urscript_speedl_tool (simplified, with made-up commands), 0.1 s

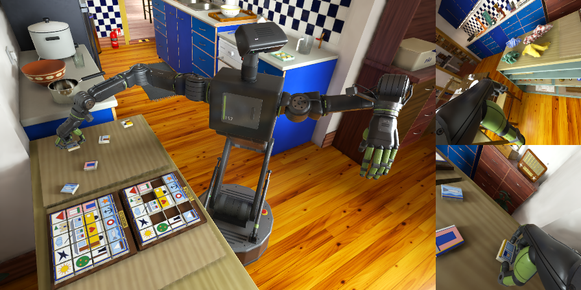R -616 764 909, 0 100 0, -79 0 -61, 27, tips 16 19 107, 16 76 108, 7 44 63, -10 41 57, -22 41 51. L 452 502 577, 0 100 0, 32 0 95, 96, tips 15 12 123, 21 -106 124, 4 -106 125, -13 -107 122, -28 -104 102. Base. Camera 813, 3 62 78, 100 -4 0

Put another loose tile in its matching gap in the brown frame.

right: speedl(in_tool([0.217, -0.055, -0.012, -0.01, -0.01, -0.70]), a=5)
right: rq_move(225)
right: set_thumb([0.000, 0.000, 0.000])
right: set_index([0.000, 0.000, 0.000])
right: set_middle([0.000, 0.000, 0.000])
right: set_ring([0.000, 0.000, 0.000])
right: set_little([-0.004, 0.010, 0.002])
left: speedl(in_tool([-0.003, 0.000, 0.001, 0.00, 0.00, 0.00]), a=5)
left: rq_move(0)
left: set_thumb([0.000, 0.000, 0.000])
left: set_index([0.000, 0.000, 0.000])
left: set_middle([0.000, 0.000, 0.000])
left: set_ring([0.000, 0.000, 0.000])
left: set_little([0.000, 0.000, 0.000])
set_base([0.000, 0.000, 0.00])
